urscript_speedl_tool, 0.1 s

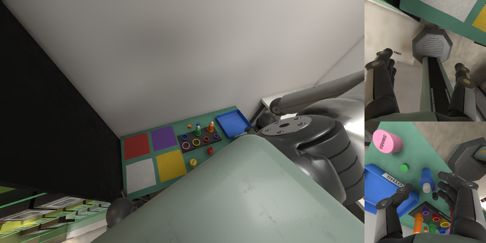R 387 713 350, 0 100 0, -38 0 -93, 54, tips 0 -37 145, 23 35 146, 0 35 147, -23 35 146. L -185 704 3, 0 100 0, 83 0 55, 126, tips 0 76 145, 23 -74 147, 0 -74 147, -23 -74 147. Base. Camera 806, 0 82 58, 100 1 0

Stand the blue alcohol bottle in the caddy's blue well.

speedl(in_tool([0.007, 0.001, 0.060, 0.00, 0.00, 0.00]), a=5) # right
rq_move(144) # right
set_thumb([0.000, 0.000, 0.000]) # right
set_index([0.000, 0.000, 0.000]) # right
set_middle([0.000, 0.000, 0.000]) # right
set_ring([0.000, 0.000, 0.000]) # right
speedl(in_tool([0.000, 0.000, 0.000, 0.00, 0.00, 0.00]), a=5) # left
rq_move(0) # left
set_thumb([0.000, 0.000, 0.000]) # left
set_index([0.000, 0.000, 0.000]) # left
set_middle([0.000, 0.000, 0.000]) # left
set_ring([0.000, 0.000, 0.000]) # left
set_base([0.000, 0.000, 0.00])
